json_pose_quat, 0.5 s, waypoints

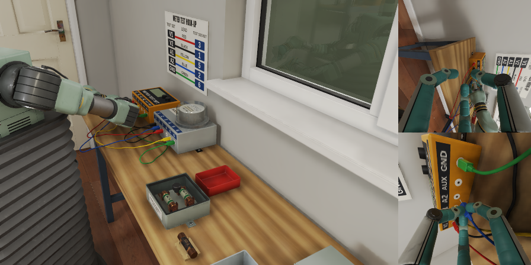R 639 -31 810, 81 -31 -50, -25 60 -76, 5, tips 0 -7 143, 12 4 145, -11 4 145. L 566 302 880, 71 -56 -42, 57 11 82, 28, tips 0 22 146, 19 -11 146, -19 -11 147. Base. Camera -488 -932 1397, 81 39 -45, 43 -90 0
{"right": {"position": [0.639, -0.031, 0.810], "rotation": [0.375, -0.304, 0.811, -0.330], "gripper": 0.005, "thumb": [0.000, -0.007, 0.143], "index": [0.012, 0.004, 0.145], "middle": [-0.011, 0.004, 0.145]}, "left": {"position": [0.566, 0.302, 0.880], "rotation": [0.527, 0.655, 0.528, 0.119], "gripper": 0.028, "thumb": [0.000, 0.022, 0.146], "index": [0.019, -0.011, 0.146], "middle": [-0.019, -0.011, 0.147]}, "base": [0.000, 0.000, 0.000]}

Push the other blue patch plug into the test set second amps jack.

{"right": {"position": [0.642, -0.035, 0.810], "rotation": [0.401, -0.339, 0.786, -0.327], "gripper": 0.010, "thumb": [0.000, -0.004, 0.142], "index": [-0.018, -0.002, 0.124], "middle": [0.016, -0.004, 0.127]}, "left": {"rotation": [0.526, 0.656, 0.529, 0.119], "thumb": [0.000, 0.022, 0.147], "middle": [-0.019, -0.010, 0.147]}}
